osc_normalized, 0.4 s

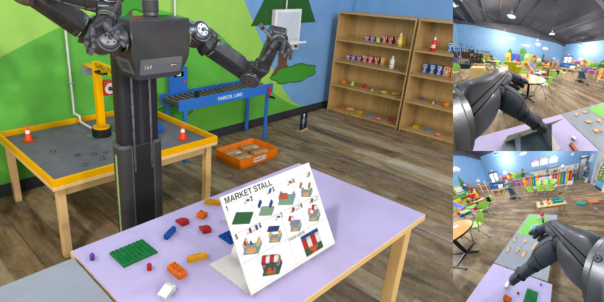R 406 -356 668, 75 5 -66, 6 -100 0, 81, tips 13 -10 103, 18 89 104, 3 90 105, -11 90 102, -24 88 86. L 528 212 609, 24 -81 -54, -93 -3 -36, 81, tips 13 10 103, 18 -89 104, 3 -89 105, -11 -90 102, -24 -88 86. Base. Camera 1605 -922 865, -70 61 -37, 64 77 3

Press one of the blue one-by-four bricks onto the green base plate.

[0.007, 0.004, -0.001, 0.000, 0.000, 0.000, -1.00, 0.000, 0.000, 0.000, 0.000, 0.000, 0.000, 0.000, 0.000, 0.000, 0.000, 0.000, 0.000, 0.000, 0.000, 0.000, 0.007, 0.002, -0.003, 0.000, 0.000, 0.000, -1.00, 0.000, 0.000, 0.000, 0.000, 0.000, 0.000, 0.000, 0.000, 0.000, 0.000, 0.000, 0.000, 0.000, 0.000, 0.000, 0.626, 0.036, 0.039]
